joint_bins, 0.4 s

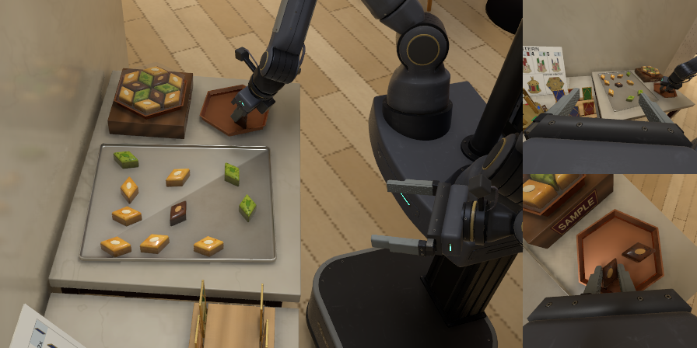R joints 27 40 24 121 82 -52 130, 436 -316 35, 24 -38 -89, -84 -55 0, 28. L joints 44 -12 -1 135 72 63 48, 368 257 304, 76 -57 -29, -59 -80 2, 110. Torso joints 534. Base. Camera 806 818 1104, -25 -63 -73, -95 30 6

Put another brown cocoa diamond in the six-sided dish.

128 128 128 128 128 128 128 95 128 128 128 128 128 128 128 255 128 128 128 128
